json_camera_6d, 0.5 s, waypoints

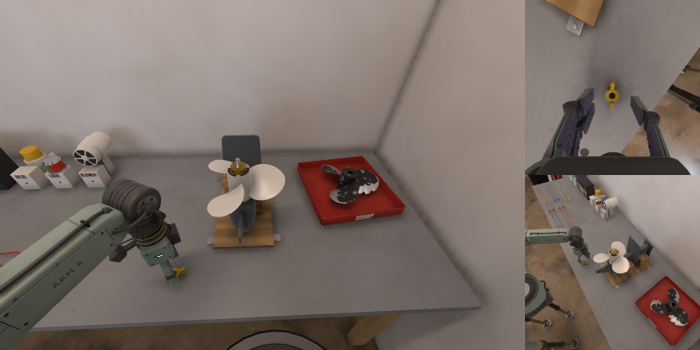R -230 231 551, 0 75 66, 48 58 -66, 60. Base. Head 9 41. Camera 595, 0 -75 -66
{"arm": {"position": [-0.230, 0.231, 0.551], "rotation": [0.879, -0.314, 0.359, 0.477, 0.580, -0.660], "gripper": 0.060}, "base": [0.000, 0.000, 0.000], "head": [0.157, 0.721]}

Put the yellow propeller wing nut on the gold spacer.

{"arm": {"position": [-0.231, 0.250, 0.568], "rotation": [0.883, -0.309, 0.354, 0.470, 0.583, -0.663], "gripper": 0.044}, "base": [0.000, 0.000, 0.000], "head": [0.155, 0.721]}
